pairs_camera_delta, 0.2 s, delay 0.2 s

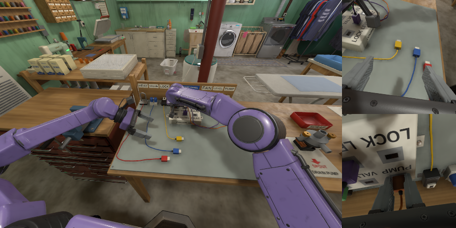R 29 -50 724, 3 20 98, -100 -5 5, 23. L -100 62 535, 82 41 40, 1 69 -73, 94. Base. Camera 523, 0 -73 -69

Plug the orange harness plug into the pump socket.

R: position x=+1 y=-1 z=+0 rotation rx=+0.0 ry=+0.4 rz=-0.4 grip=+12 | L: position x=+0 y=+0 z=+0 rotation rx=+0.0 ry=-0.1 rz=+0.0 | base forward=+0 left=+0 turn_left=+0.0
